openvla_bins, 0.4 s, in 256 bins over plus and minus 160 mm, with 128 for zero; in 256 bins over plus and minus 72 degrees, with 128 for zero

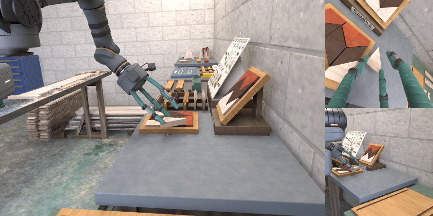R 18 18 831, 71 70 -4, 64 -67 -39, 65. Base. Camera 338, -4 -96 -28

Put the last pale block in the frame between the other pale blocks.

104 112 188 124 119 126 124 128 128 128
